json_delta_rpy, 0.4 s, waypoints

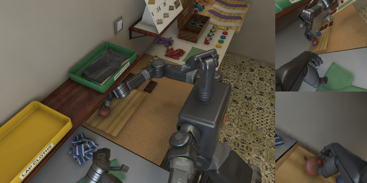R 593 101 96, 14 6 -99, 99 -2 14, 33, tips 15 23 124, 21 71 126, 4 71 125, -12 71 122, -28 73 109. L 349 393 124, 6 -8 -99, -56 82 -10, 46, tips 15 -16 124, 21 -77 125, 4 -78 125, -13 -78 122, -28 -80 109. Base. Camera 13 690 1047, 35 -60 -72, -87 -49 0

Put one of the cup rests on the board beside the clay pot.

{"right": {"position": {"x": -30.2, "y": -57.7, "z": 12.9}, "rotation": {"roll": -2.2, "pitch": -4.1, "yaw": 0.1}, "grip": 0.42, "thumb": {"thumb_x": -0.1, "thumb_y": -4.9, "thumb_z": 0.0}, "index": {"index_x": 0.0, "index_y": 4.9, "index_z": 0.0}, "middle": {"middle_x": 0.1, "middle_y": 4.4, "middle_z": 0.0}, "ring": {"ring_x": 0.0, "ring_y": 4.9, "ring_z": 0.0}, "little": {"little_x": -0.1, "little_y": 4.8, "little_z": 0.0}}, "left": {"position": {"x": -0.2, "y": -0.4, "z": 0.3}, "rotation": {"roll": 0.0, "pitch": -0.1, "yaw": 0.0}, "thumb": {"thumb_x": 0.3, "thumb_y": -0.4, "thumb_z": 0.0}, "index": {"index_x": -0.1, "index_y": 0.3, "index_z": 0.0}, "middle": {"middle_x": 0.1, "middle_y": 0.4, "middle_z": -0.1}, "ring": {"ring_x": 0.0, "ring_y": 0.4, "ring_z": 0.0}, "little": {"little_x": 0.1, "little_y": 0.0, "little_z": 0.0}}, "base": {"forward": -0.1, "left": 0.1, "turn_left": 0.0}}
